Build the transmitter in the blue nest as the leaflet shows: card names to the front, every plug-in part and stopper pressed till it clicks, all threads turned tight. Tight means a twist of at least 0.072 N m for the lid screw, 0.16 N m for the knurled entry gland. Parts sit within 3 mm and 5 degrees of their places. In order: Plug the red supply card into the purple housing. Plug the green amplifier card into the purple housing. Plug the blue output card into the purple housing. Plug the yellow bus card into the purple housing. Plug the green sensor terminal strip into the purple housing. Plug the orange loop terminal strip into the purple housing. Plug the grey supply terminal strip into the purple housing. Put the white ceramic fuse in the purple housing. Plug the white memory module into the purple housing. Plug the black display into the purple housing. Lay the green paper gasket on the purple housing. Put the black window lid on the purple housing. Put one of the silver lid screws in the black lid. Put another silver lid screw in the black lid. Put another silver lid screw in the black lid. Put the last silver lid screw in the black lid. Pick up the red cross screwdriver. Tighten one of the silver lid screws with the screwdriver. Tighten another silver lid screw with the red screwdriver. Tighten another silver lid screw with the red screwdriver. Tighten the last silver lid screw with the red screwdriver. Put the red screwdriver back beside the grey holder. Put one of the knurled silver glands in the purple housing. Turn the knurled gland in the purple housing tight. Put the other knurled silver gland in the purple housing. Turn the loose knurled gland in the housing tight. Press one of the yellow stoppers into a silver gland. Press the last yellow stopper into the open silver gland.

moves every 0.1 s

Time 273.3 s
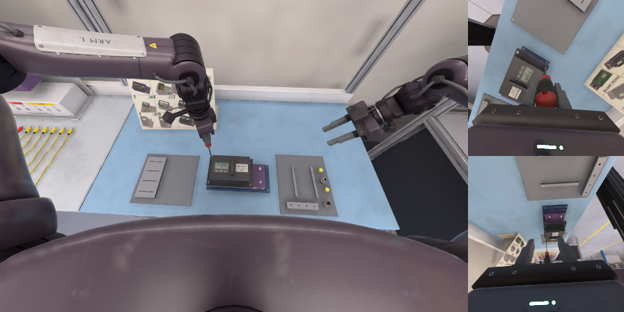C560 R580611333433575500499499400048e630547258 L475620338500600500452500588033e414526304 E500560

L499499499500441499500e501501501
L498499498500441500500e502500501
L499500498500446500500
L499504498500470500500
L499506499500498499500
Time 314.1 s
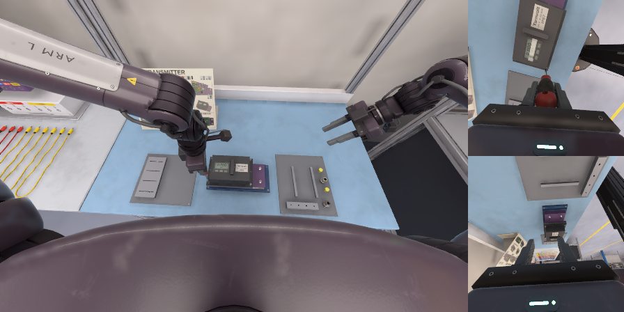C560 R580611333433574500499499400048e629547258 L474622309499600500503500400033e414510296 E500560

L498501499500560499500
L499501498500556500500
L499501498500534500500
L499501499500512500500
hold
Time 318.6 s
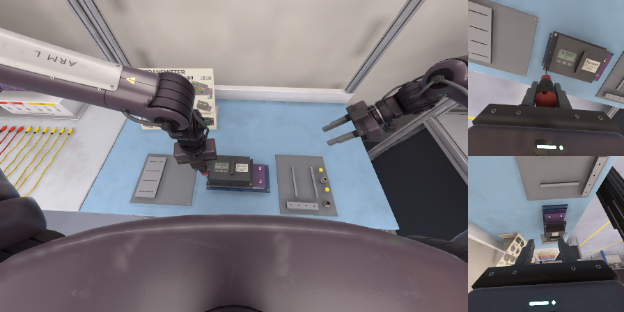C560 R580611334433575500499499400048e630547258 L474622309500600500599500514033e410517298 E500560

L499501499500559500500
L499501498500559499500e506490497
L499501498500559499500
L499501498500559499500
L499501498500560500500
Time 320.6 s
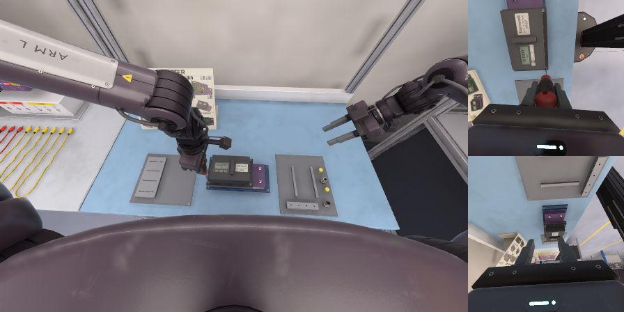C560 R580610333433574500499499400048e629547258 L474620309500600500492500400033e411512296 E500560

L499500499500441500500e497509505
L499499499501441500500
L499499499501441500500
L499500498500441500500e497509503
L499500499500441500500
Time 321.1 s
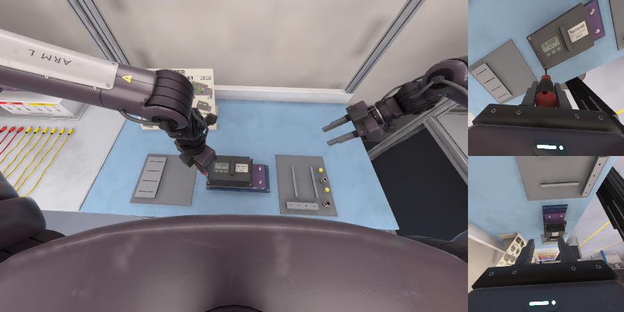C560 R580611333433574500499499400048e629547258 L474620309500600500580500441033e409518298 E500560

L499499499500441500500
L499499499500441500500e497508503
L498499499500441500500
L498499499501441500500e498507502
L499500499501442500500
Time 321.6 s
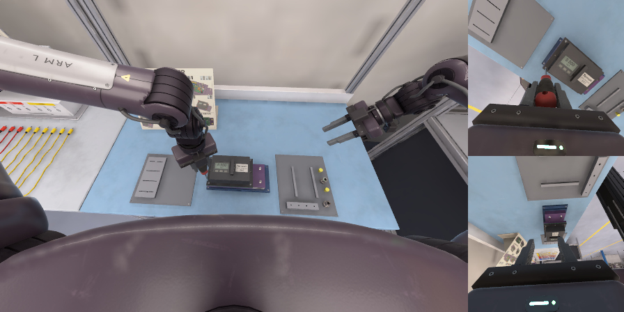C560 R580611333433574500499499400048e629547258 L474620309500600500588500547033e407522298 E500560

L499500498500442500500
L499499499500441500500e498508503
L499499499500441500500e501496500
L499500499500441499500e503494499
L499499498500441500500
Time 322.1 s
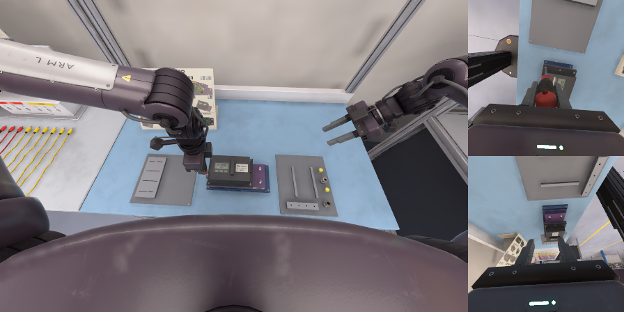C560 R580611333433574500499499400048e630547258 L474620309500600500486500599033e406523299 E500560

L499499498500441500500e499507502
L499500499500441500500
L499500499500446499500
L499503498500469500500
L498506498500498500500
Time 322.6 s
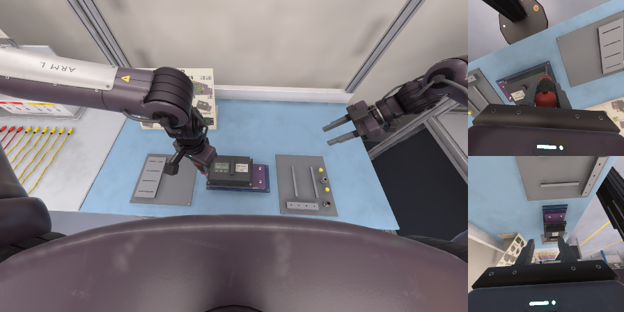C560 R580610333433575500499499400048e629547258 L474620309500600500412500548033e405528300 E500560

L499505499500527500500
L499502499500548500500
L499501499500558500500
L498501499500560500500e503492499
L499501499500560500500
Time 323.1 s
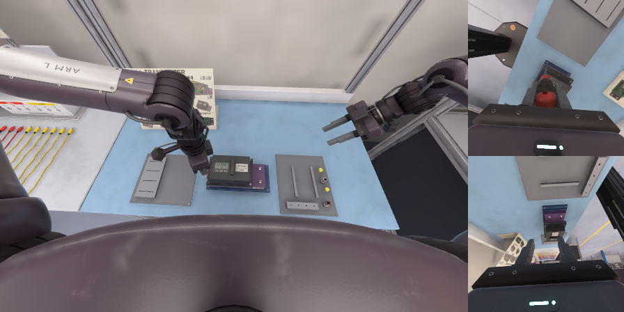C560 R580611333433574500499499400048e629547258 L474622309500600500475500597033e406526300 E500560

L499501499500560500500
L499501499500560500500e505491500
L499501499500559500500
L499501498501559500500
L499501498501559500500e505491499
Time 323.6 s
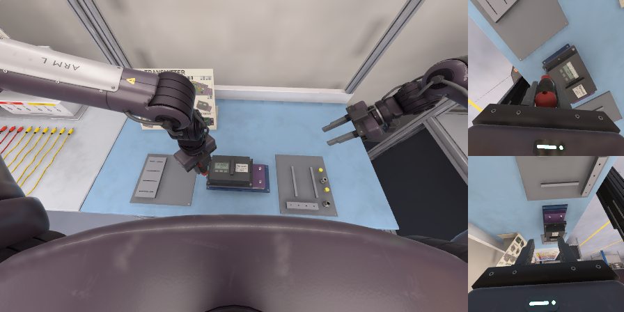C560 R580611333433574500499499400048e629547258 L474622309500600500569501573033e408522299 E500560

L499501499500559500500
L499501499500559500500
L499501499500560500500e505491498
L499501499500560500500
L499501498500560500500e506490498
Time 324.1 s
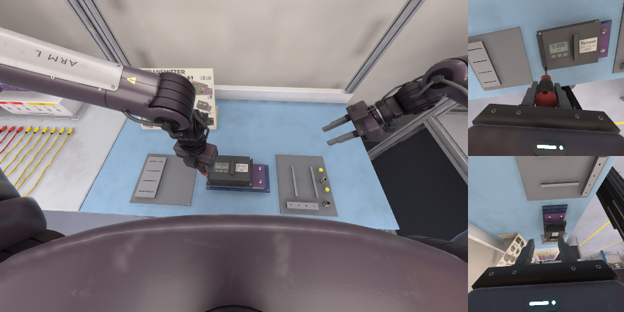C560 R580611333433575500499499400048e629547258 L474622309499600500591500459033e410517298 E500560

L499501498500559499500
L499501498500559499500e506490498
L499501498500559500500
L499501499500560500500
L499501499500560500500e507491497
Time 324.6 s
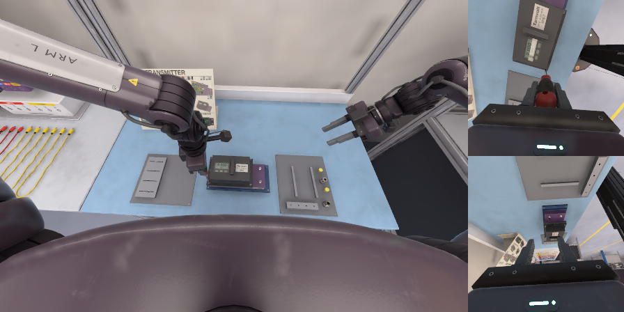C560 R580611334433574500499499400048e629547258 L474622309499600500503500400033e413511297 E500560

L499501499500560500500
L499501498500556500500
L498501498500535499500e501500500
L498501499500514499500
L499501499
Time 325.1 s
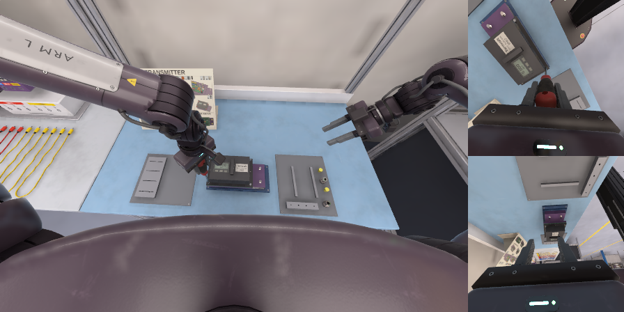C560 R580611334433574500499499400048e629547258 L474622309500600500435500424033e414508295 E500560

L499501499500502500500
hold
hold
L499501498
hold
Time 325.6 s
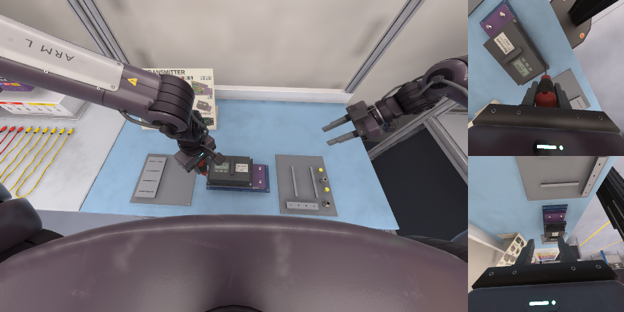C560 R580611333433574500499499400048e629547258 L474622309500600500434500425033e415508295 E500560

hold
hold
L499501499500493500500
L499500499500485500500
L499497499500484500500
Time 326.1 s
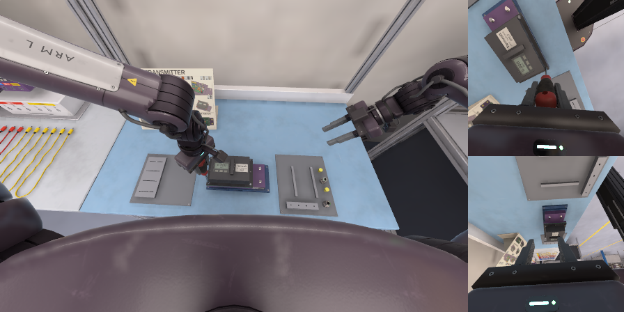C560 R580611333433574500499499400048e629547258 L474622309500600500445500416033e414509295 E500560

L499493498500487500500
L500490497500483500500
L502489497500476500500
L505490495501468500500
L509491493501461500500
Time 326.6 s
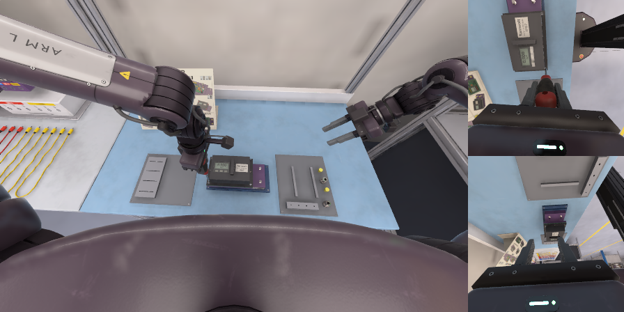C560 R580611333433575500499499400048e630547258 L476618308499600500480500402033e413509295 E500560

L514494494500454499500e508503506
L517497495500448499500e512505510
L519498497500446500500e515507512
L519498498500445500500e516509513
L519499498500445500500e516510513
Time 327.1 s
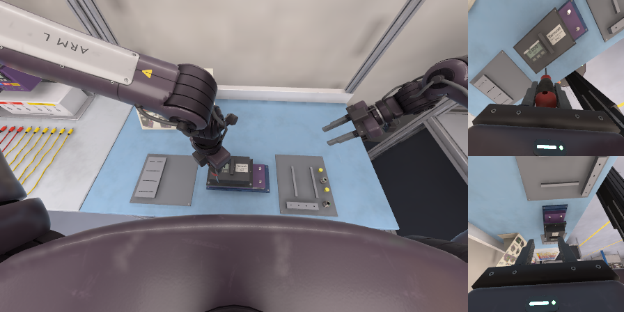C560 R580611333433574500499499400048e629547258 L486616306499600500576500436033e419512300 E500560

L519500498501445500500e516510512
L519500498501445500500e517512512
L520499498501445499500e517511511
L519499498500444499500e517509509
L519499497500444500500
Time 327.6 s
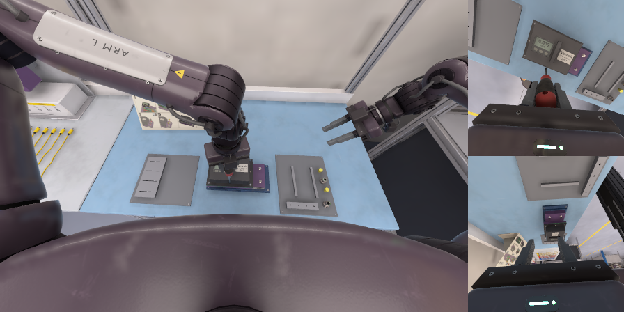C560 R580611333433575500499499400048e629547258 L497616306500600500594500535033e428518306 E500560

L519499498500445500500
L520499498500445499500e520503505
L519500498500445499500e522499502
L518499497500445500500e521502503
L518499497500446500500e521501502
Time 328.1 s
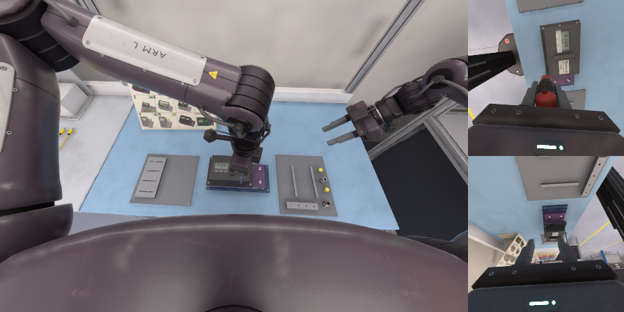C560 R580611333433575500499499400048e629547258 L509616305500600500517500598033e438520308 E500560

L518499498500447500500e520503502
L516500499500453499500e517503501
L514500500500459499500e516498499
L510499502501467500500e513500500
L507500502500474500500e509505502
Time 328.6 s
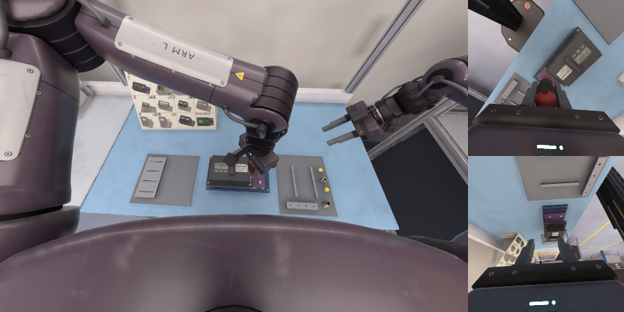C560 R580611333433574500499499400048e629547258 L517616306499600500443499582033e447520309 E500560

L504502501500483499500
L502503501500491499500
L500502500500496500500
hold
hold
hold
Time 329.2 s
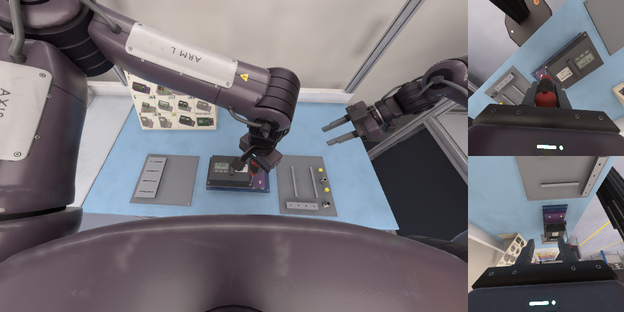C560 R580611333433574500499499400048e629547258 L518617306500600500433500574033e448522309 E500560

hold
hold
L499504499501500500500
L499509498
L498510498
L498509499500504500500
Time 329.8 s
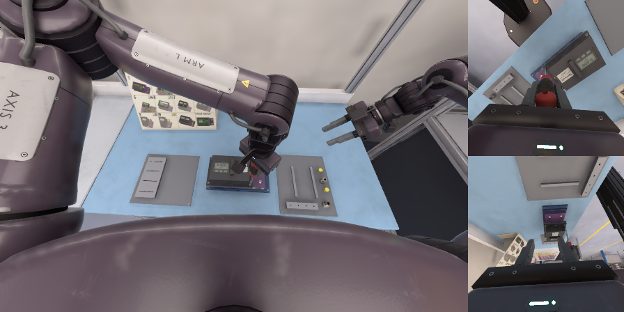C560 R580611333433574500499499400048e629547258 L518620306500600501433499574033e449524310 E500560

L499505499500524500500
L499503499500546500500e505489495
L499503499500557500500
L499504499500559500500e507486493
L499504499500559500500e508485492
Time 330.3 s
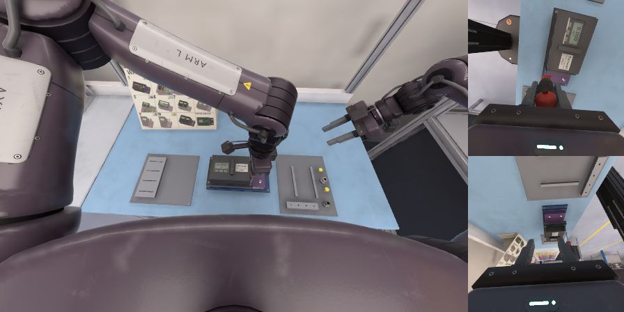C560 R580611334433575500499499400048e629547258 L518621307500600500507500600033e451518308 E500560

L498504498500560500500e508486492
L498504498501560500500e508486492
L498504498501559500500e509486491
L499504499500559500500e510487490
L499504499500559500500e511487489
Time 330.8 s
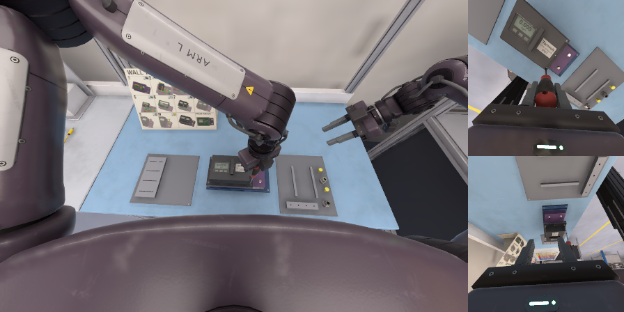C560 R580611334433575500499499400048e629547258 L518621307500600500593500537033e455509302 E500560

L499503499500559500500e511486489
L498503498501560500500
L498503498501559499500
L498503499500559500500e513488486
L499503499500559500500e511493490
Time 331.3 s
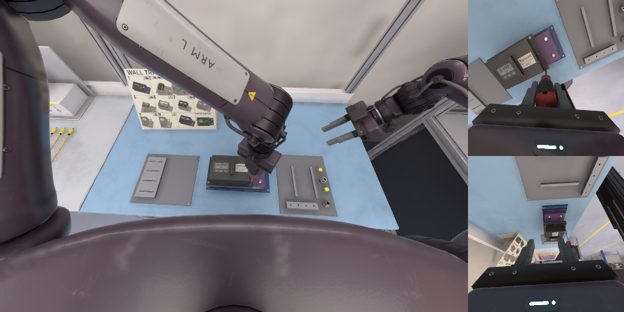C560 R580611334433575500499499400048e629547258 L518621307500600500575500433033e460501295 E500560

L499503498501560500500e508497494
L499503498501560500500e504500499
L498503499500559500500e502503502
L498503499500559500500e500504504
L498503499500559500500e502502502
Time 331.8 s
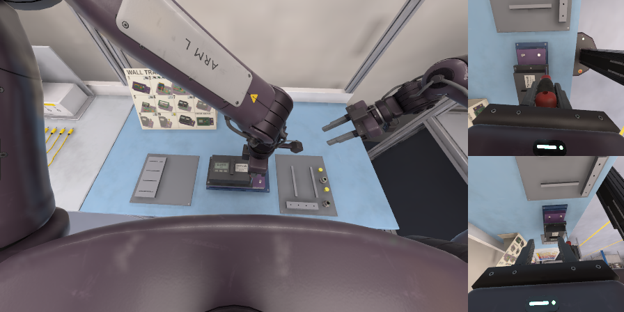C560 R580611334433574500499499400048e629547258 L518621307500600501472501404033e461500294 E500560

L498503499500559500500e503502501
L499503499500555500500
L499503499500535500500
hold
hold
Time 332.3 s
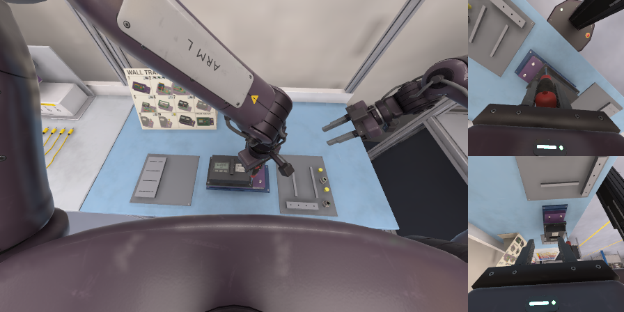C560 R580611334433574500499499400048e629547258 L518621307500600500414500448033e463499292 E500560

hold
L498498499500497499500
L498494499500490499500
L499493498500471500500
L499496498500452500500
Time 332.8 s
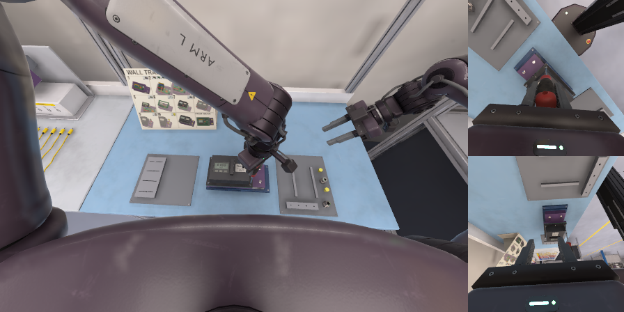C560 R580611333433574500499499400048e629547258 L518620306500600500427500431033e460499292 E500560

L499499499500443500500
L499500499500441500500
L499499499500441500500
L499499499501441499500
L499499498501442500500
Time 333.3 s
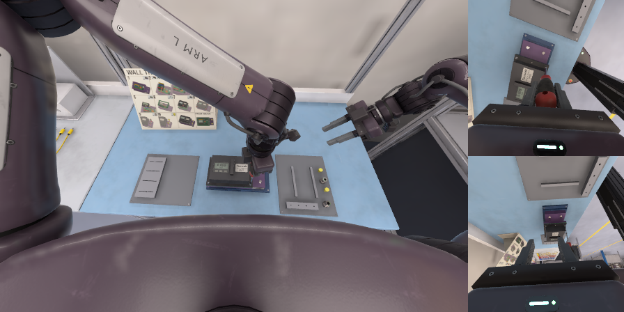C560 R580611333433574500499499400048e629547258 L518619307500600500518500402033e454508301 E500560

L499499498500442500500e497515510
L499499499500441500500
L499500499500441500500
L499500499500441499500
L499499499500441499500e496515508
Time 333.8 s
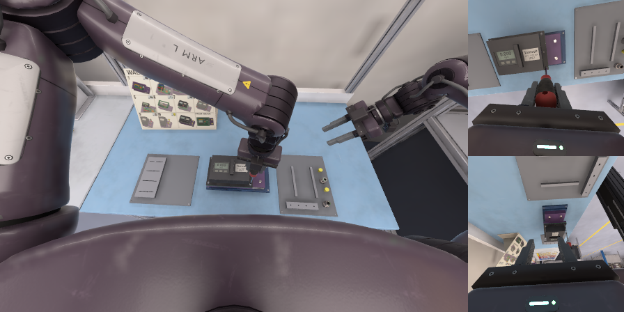C560 R580611333433574500499499400048e629547258 L518620307500600500599500484033e450517307 E500560

L498499499500441500500
L499499499500441500500
L499500498500442500500
L499500498500442500500e501507502
L499500499500441500500e502500500
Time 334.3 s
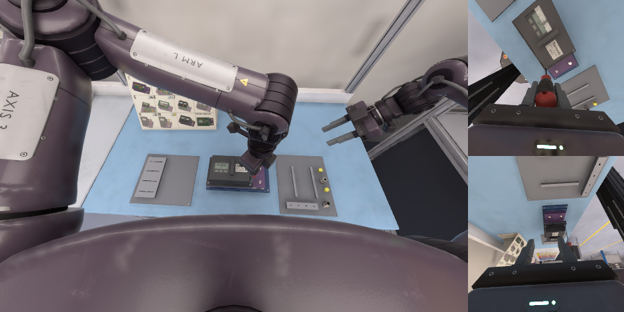C560 R580611333433575500499499400048e629547258 L518620306500600500558500582033e448524310 E500560

L499499499500441500500e502498499
L499499499500441500500e501500500
L498499498500441500500e501500500
L498499498500441499500e499502501
L498500499500446499500
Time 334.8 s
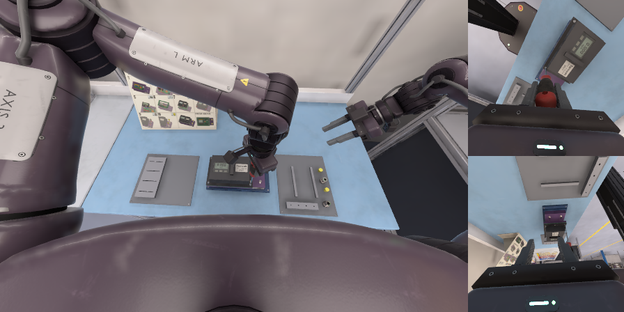C560 R580611333433574500499499400048e629547258 L518619306500600501451500587033e448524310 E500560

L499503499500470500500
L499506499500498500500e505502500
L499504499500527500500e505493497
L499502499500548500500e505487495
L499501498500558500500
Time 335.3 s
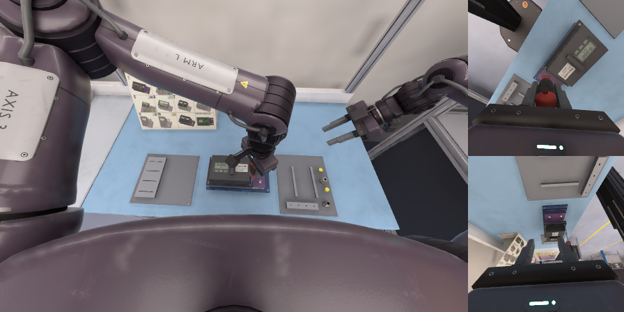C560 R580611333433575500499499400048e629547258 L518621307500600500461500592033e449523310 E500560

L499501498501560500500
L499501498501559500500
L499501499500559500500
L499501499500559500500
L499501499500559500500
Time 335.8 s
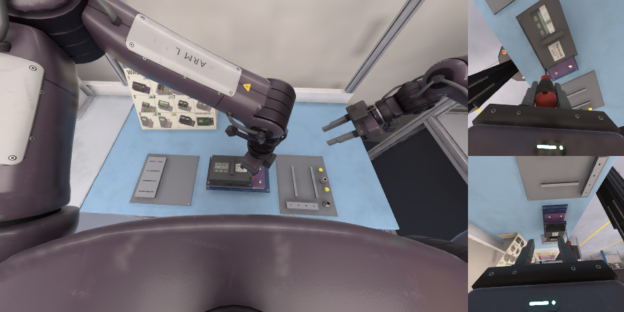C560 R580611333433574500499499400048e629547258 L518621307500600500567500574033e452516306 E500560

L499501498501559500500
L499501498501559500500e510484489
L499501499500559500500
L499501499500559500500
L499501498500559500500e512485487
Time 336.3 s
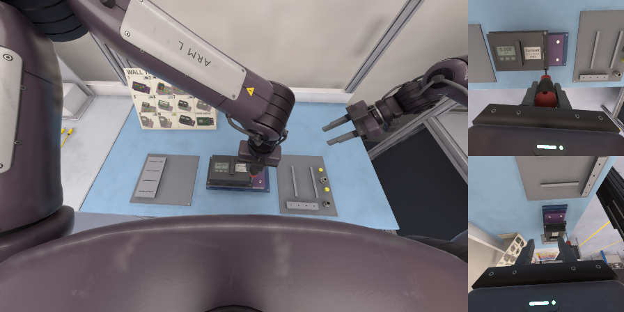C560 R580610333433574500499499400048e629547258 L518621307500600500596500472033e456507301 E500560

L499501498500559500500
L498501498500560500500
L498501498500560500500e513487486
L498501499500559500500e511490489
L499501499500559500500e508496494
